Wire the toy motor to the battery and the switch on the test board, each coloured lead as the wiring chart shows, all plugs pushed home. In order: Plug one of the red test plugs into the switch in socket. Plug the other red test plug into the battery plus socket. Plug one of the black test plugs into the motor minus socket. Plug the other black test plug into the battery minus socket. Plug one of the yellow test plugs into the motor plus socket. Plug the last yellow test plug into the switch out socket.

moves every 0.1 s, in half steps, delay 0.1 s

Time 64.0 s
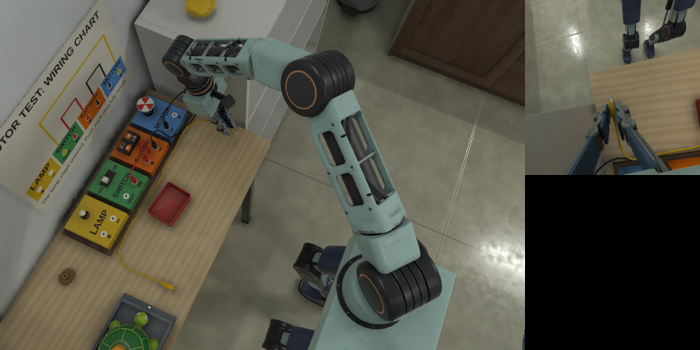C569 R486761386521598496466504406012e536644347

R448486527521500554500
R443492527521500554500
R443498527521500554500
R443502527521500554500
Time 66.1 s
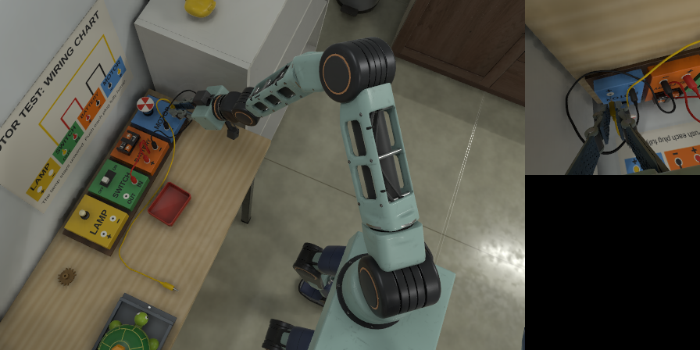C569 R455766398431565532460502408012e544647352

R500510500
R500510500
R500510500
R500514500
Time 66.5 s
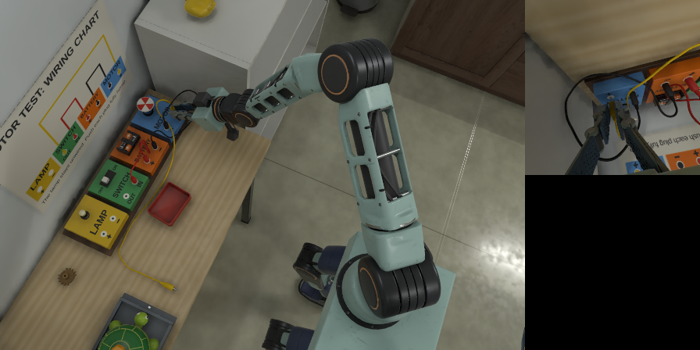C569 R455768398430564532460502408012e544648353

R500516500
R500516500
R500516500
R500520500
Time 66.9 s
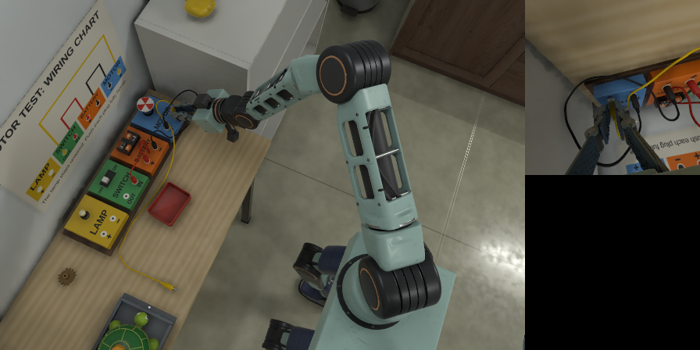C569 R455769398430564532460502408012e543650354

R500522500
R500522500
hold
R500512500
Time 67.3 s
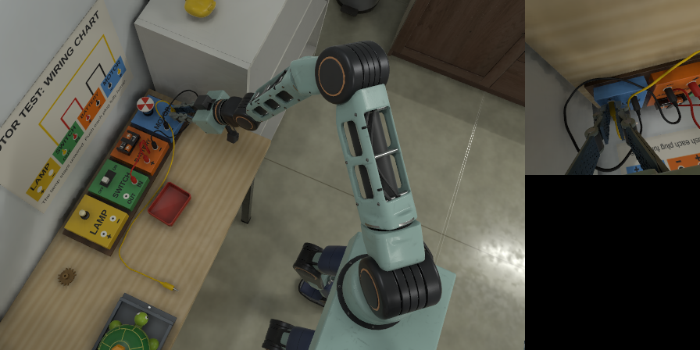C569 R455770398430563532460502408012e543651354

R500508500
R500502500
R500500500
R500498500
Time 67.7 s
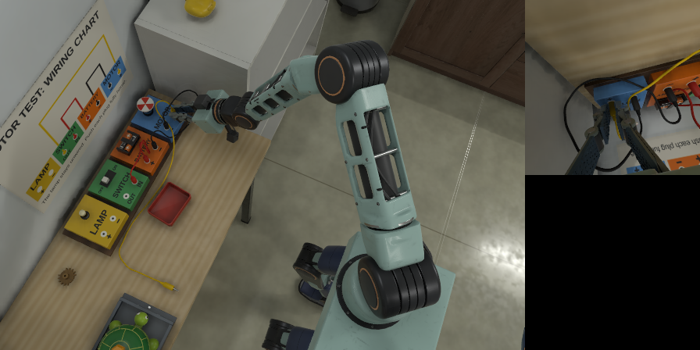C569 R455770398431565532460502408012e543650354

R500496500
hold
hold
R500496500502500501514
R500496500502500501513
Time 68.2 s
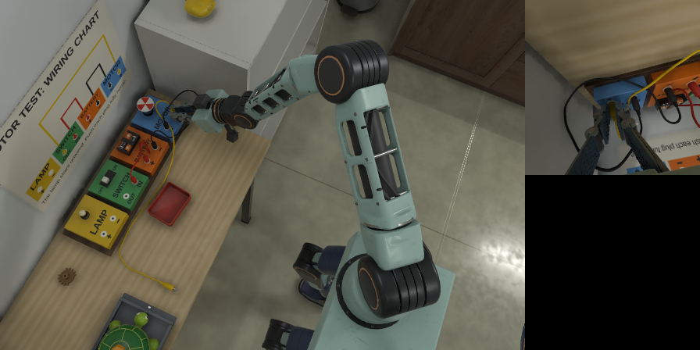C569 R455770398431565532460502408012e543650353

hold
hold
R503498499
R506492497
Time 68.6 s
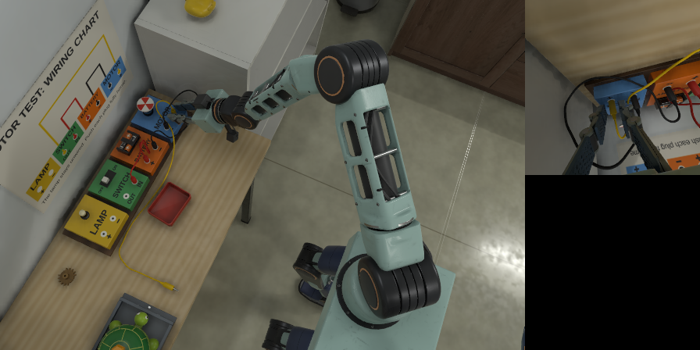C569 R455770398431564532460502408025e543649353

R510480494498500499500
R515468488
R517458475496500491500
R517452459491500482500
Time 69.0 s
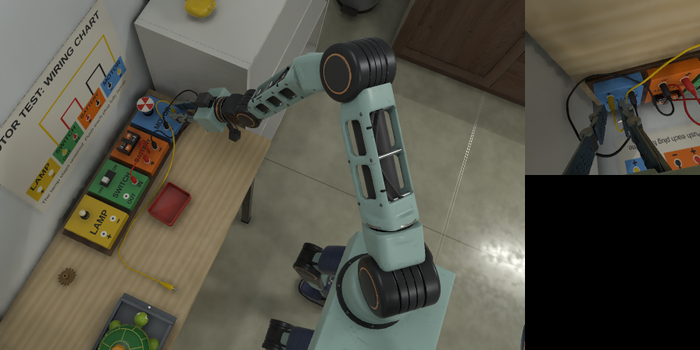C569 R458765396431566532460502409025e546642350

R507452438488500471500
R501460417482502461500
R493470397480502456500
R488478385478500455500
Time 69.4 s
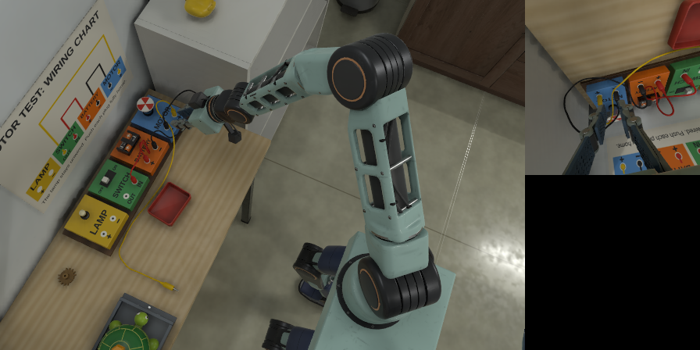C569 R459755382449582524459502409025e541627335

R485484377480500456500
R485490377481500459500
R482496378482500461500e446500465
R483500376484502462500e444512473
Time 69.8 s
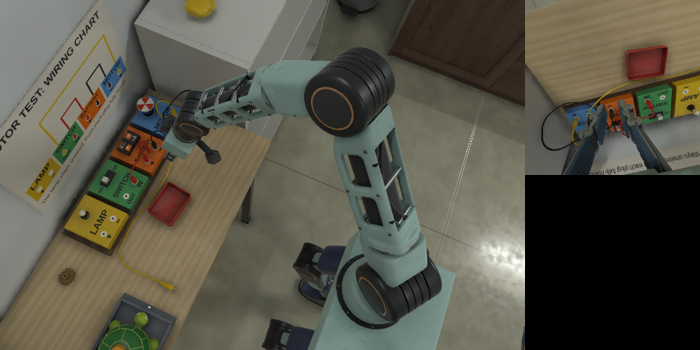C569 R456752356477597511460501408025e530624325

R482506378483502464500e438522477
R482508378483500464500e432532478
R482512378483500464500e429544481
R481516377483500464500
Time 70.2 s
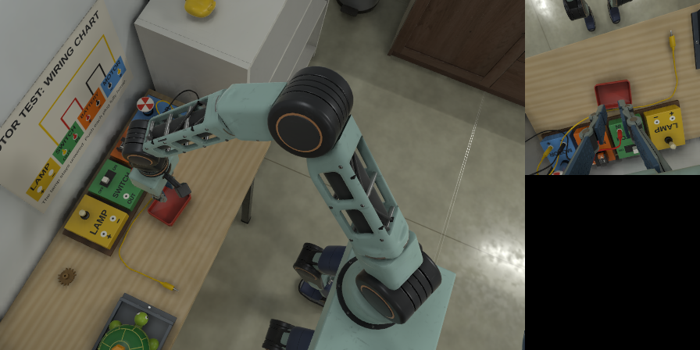C569 R453753329504600499460501408025e516630319

R482522378482500461500
R484528383481500459500
R486534389479500458500
R490540402479502458500
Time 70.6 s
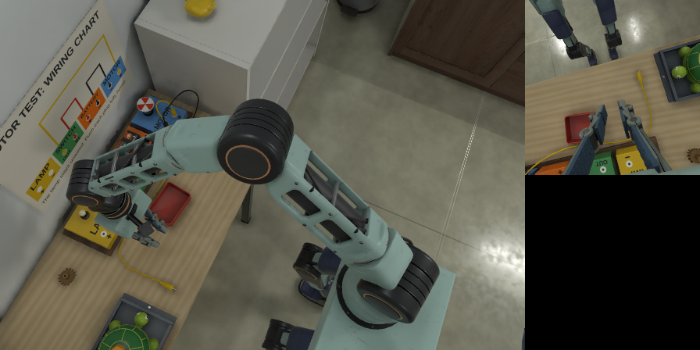C569 R449758303533593486460501408025e497648314

R495544419482502461500
R496546439486500470500
R498538461491500479500
R501526480494500490500
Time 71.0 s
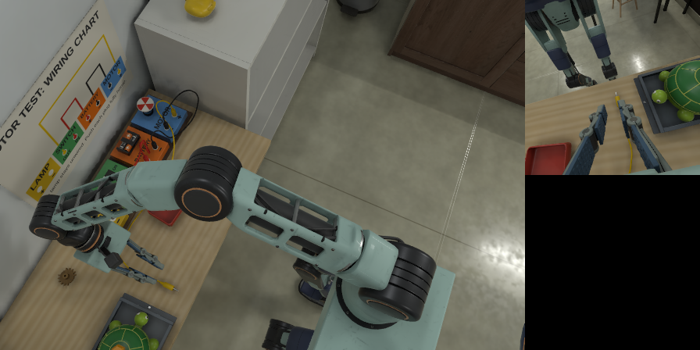C569 R448767287556579476460500408025e485671307

R500516491497500496500
hold
hold
hold
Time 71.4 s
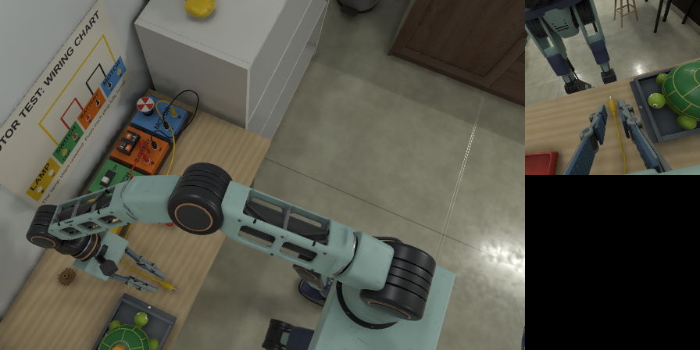C569 R448770285559577474460500408025e484674306

R504504500
R509510500
R514520498
R518526496
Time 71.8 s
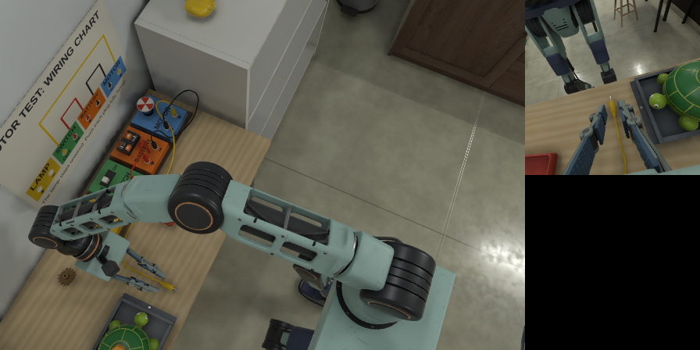C569 R449772285558577474460500408025e484673307

R518530496501500503500
R514528498
R509524500
R504522500
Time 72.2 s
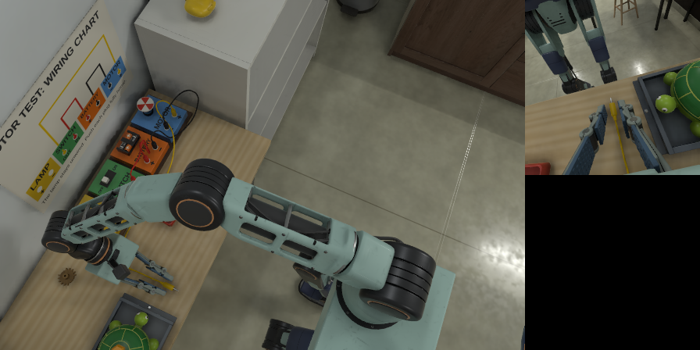C569 R453778285558578475460500408025e485674308

R502514501
R500508500
hold
hold
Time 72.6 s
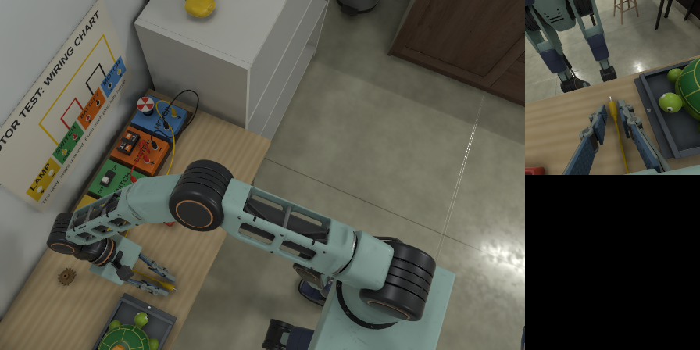C569 R453780285558578475460500408025e484675308

R500500500500500500475
hold
hold
hold
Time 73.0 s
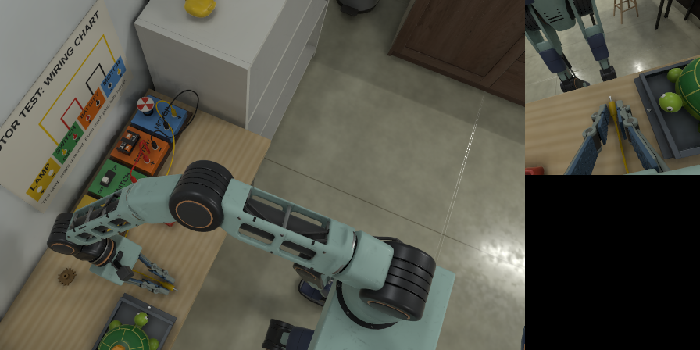C569 R453780285558578475460500408012e484675308

hold
hold
R500498500
R500492500e503498508
R500482500
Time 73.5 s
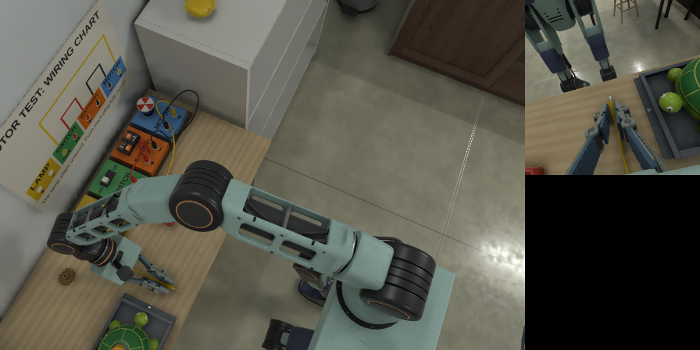C569 R453780285558578475460500408012e484675309

R500470500
R501462498
R501468498
R500478500
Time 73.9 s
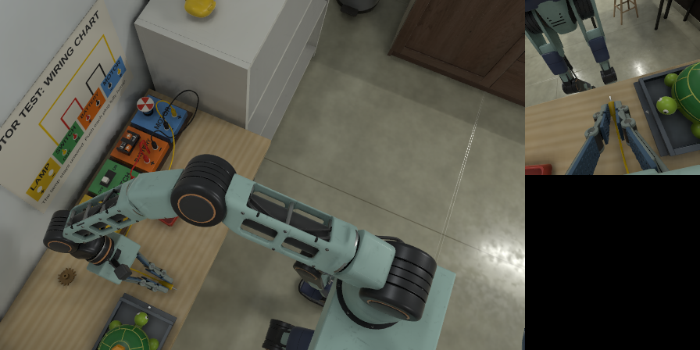C569 R453774285557578475460500408012e486670309

R500488500
hold
hold
hold
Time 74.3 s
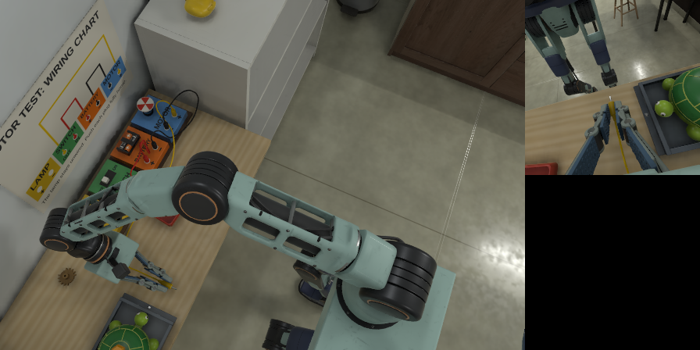C569 R453771284558578475460500408012e486669309

R498492504501500503500
R498484508503498508500
R495474518503496520500
R491466527507496531500
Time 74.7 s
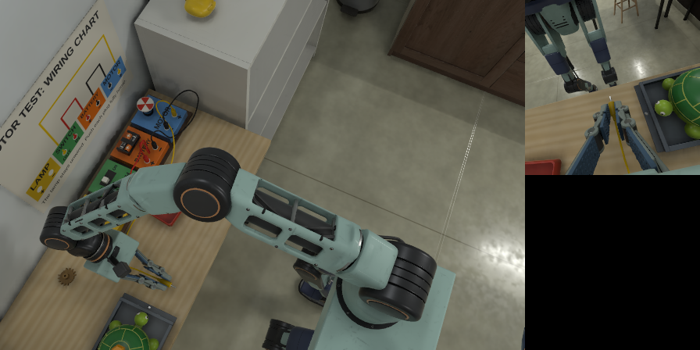C569 R453769286552582477461499408012e489662310

R488460541510494541500
R483460554513490549500
R479466566512490554500
R475472575512490554500
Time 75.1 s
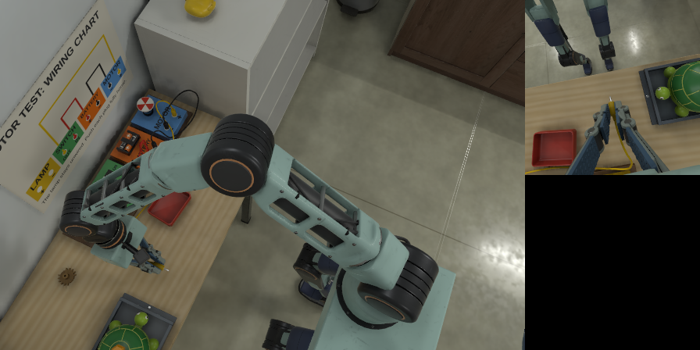C569 R449761297521597487468494405012e503639314

R472478580512490554500
R469484585514490555500
R467490589513490557500
R466496586513490557500
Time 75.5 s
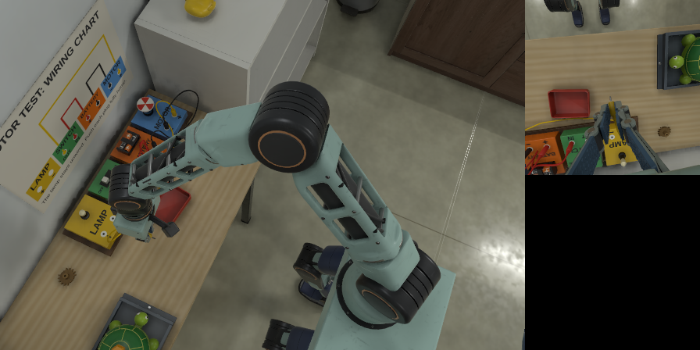C569 R443757315481598497478493403012e518627318

R464504583513490557500
R462510577513490557500
R463516566512490554500
R464522556513492552500e465534507
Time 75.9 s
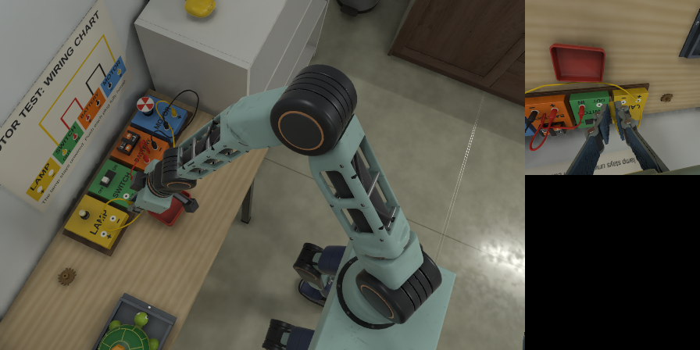C569 R435759332443582503489495401012e522627323

R470524541511494544500e455544508
R474524529509494534500
R481520519508496520500
R488516510504500509500
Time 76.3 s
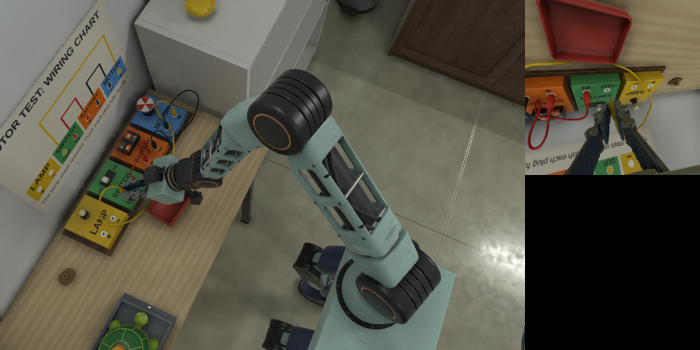C569 R430763339424565505494500400012e515636326

R494508503501500503500
hold
hold
hold
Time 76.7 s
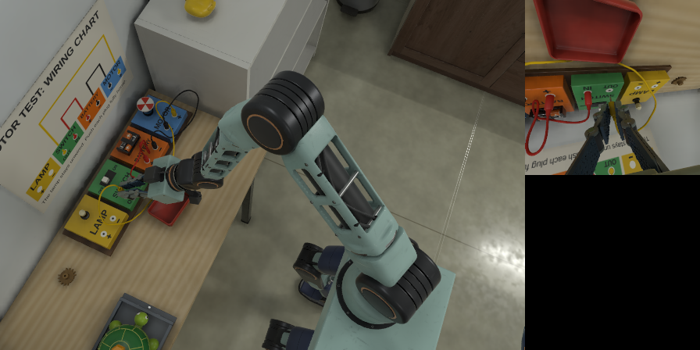C569 R429764339423564505494500400012e514638327

R501502498499500502500
R503506499
R503510499
R503512499497500501500
R503512499
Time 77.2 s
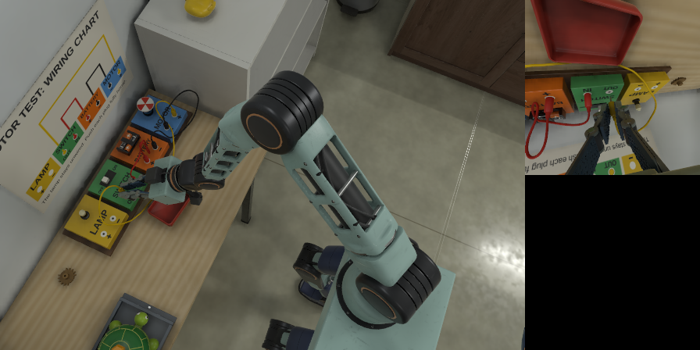C569 R429766339423563504494499400012e513639328

R502510501
R500510500
R500510500
R500512500
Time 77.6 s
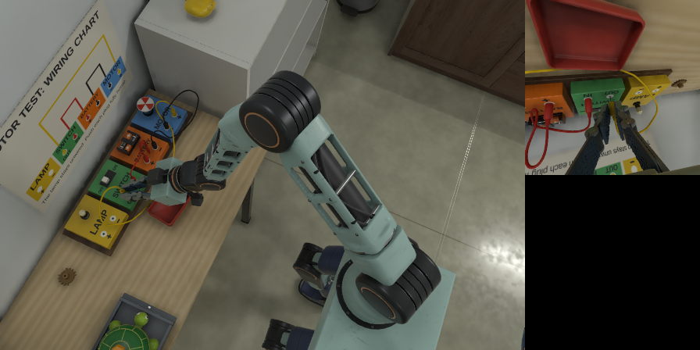C569 R429768339423563504494498400012e513641329

R500514500
R500516500
R500514500
R501518498
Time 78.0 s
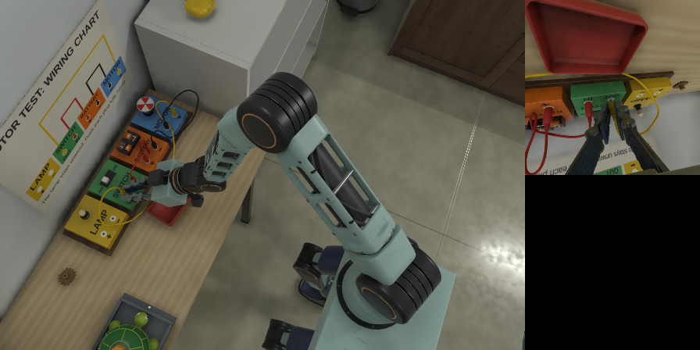C569 R429769339422562504494498400012e512643330

R501520498
R501522498
R500520500
hold
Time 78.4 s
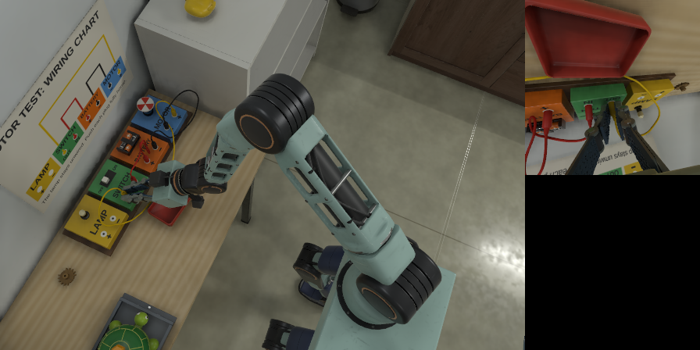C569 R429771339421562504494499400011e511644330

R500514500
R501508498
R501504498
R501500498
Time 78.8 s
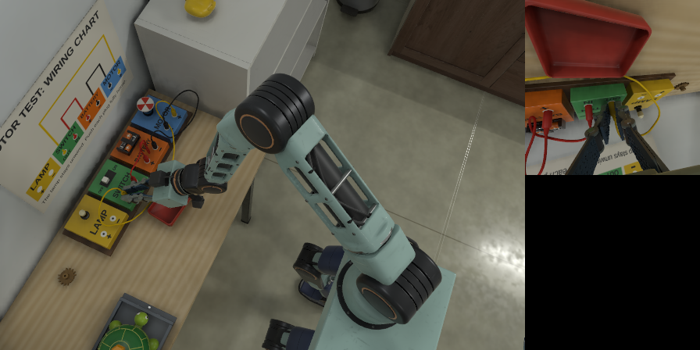C569 R429771339422562504494499400012e511644330

R500498500
hold
R500496500
hold
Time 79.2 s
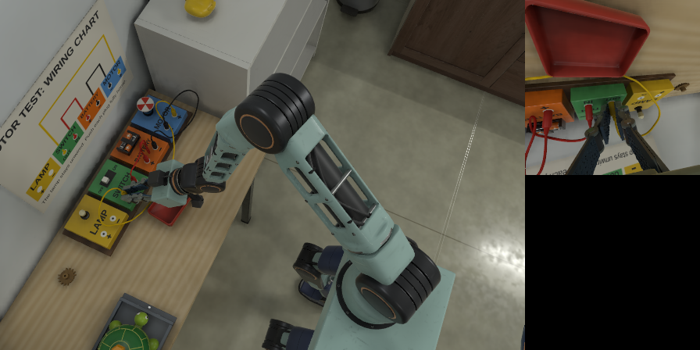C569 R429771339423563504494498400012e512643330

hold
R501498498500500500514
R501498498500500500513
hold
hold
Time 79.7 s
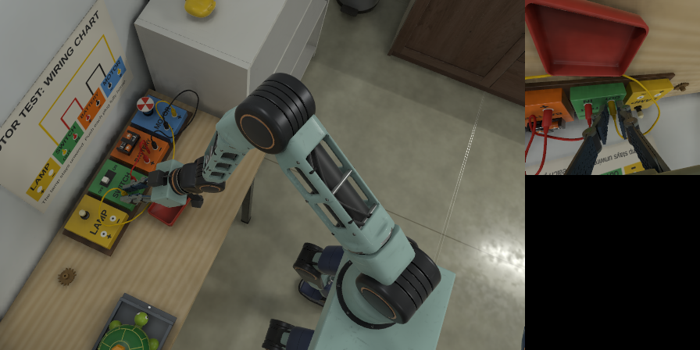C569 R429770339423563504494498400025e512643329

R502498501
R504494500
R509486500
R516476499
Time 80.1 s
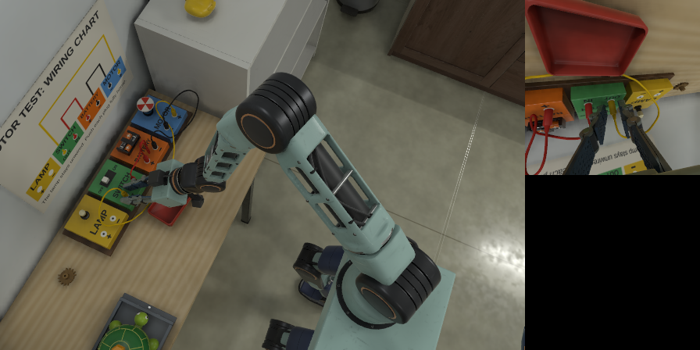C569 R430769339423564504494498400025e513641329

R522466500
R530456498
R537446499500500500505
R544436498
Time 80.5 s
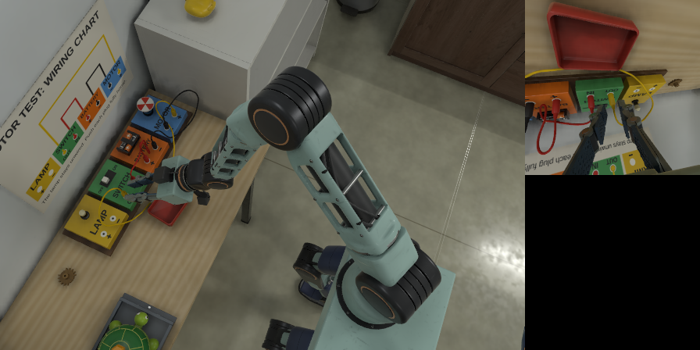C569 R436761339423563504493498400025e520632327

R548430498500500500518
R549430496
R547432497500500500519
R542440497
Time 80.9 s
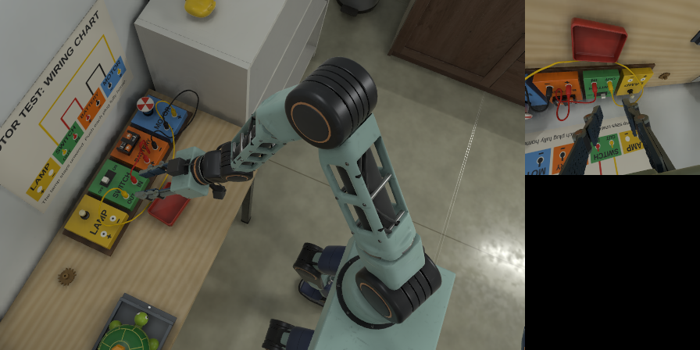C569 R446746338423564505493499400044e533619320

R532454499499498502512
R522470500
R512482499
hold
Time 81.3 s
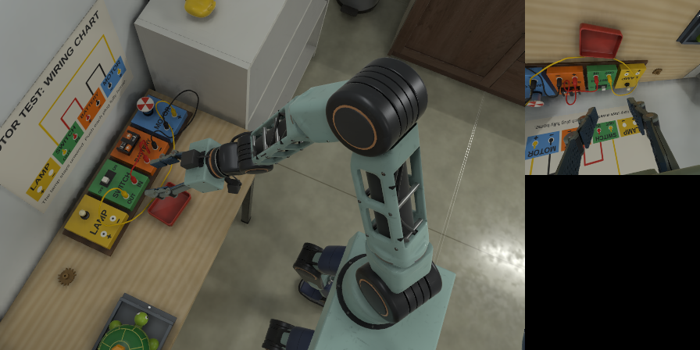C569 R453737338422563504494499400060e541614316

hold
hold
hold
hold
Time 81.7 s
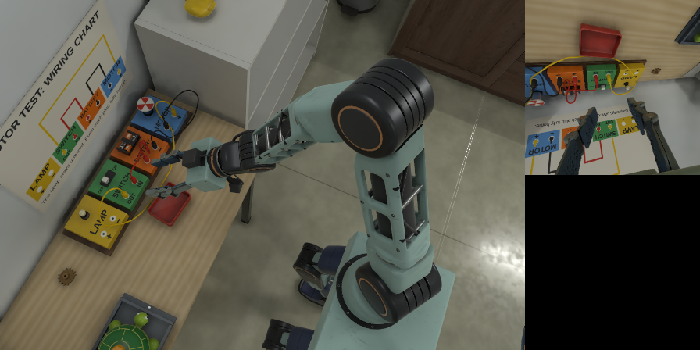C569 R453737338422563504494499400060e541614316

hold
hold
hold
hold
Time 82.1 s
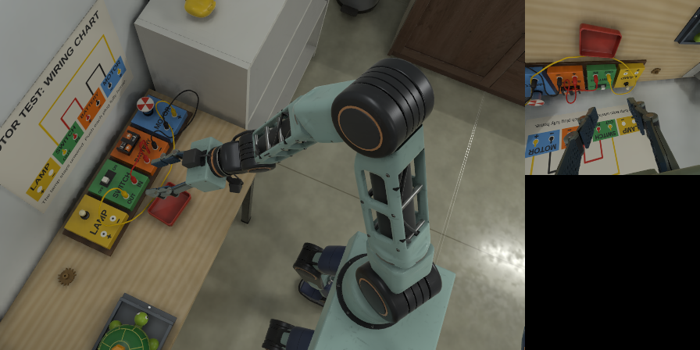C569 R453737338422563504494499400060e541614316

hold
hold
hold
hold
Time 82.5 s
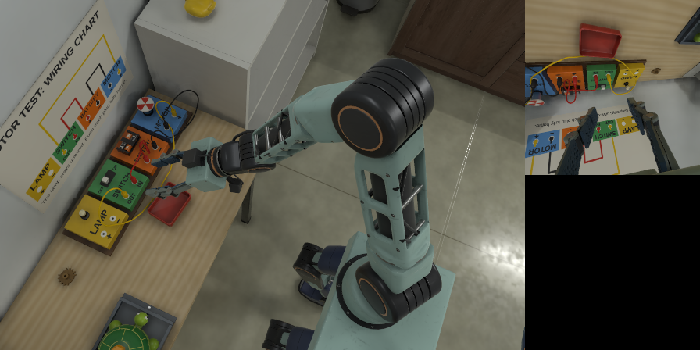C569 R453737338422563504494499400060e541614316

done
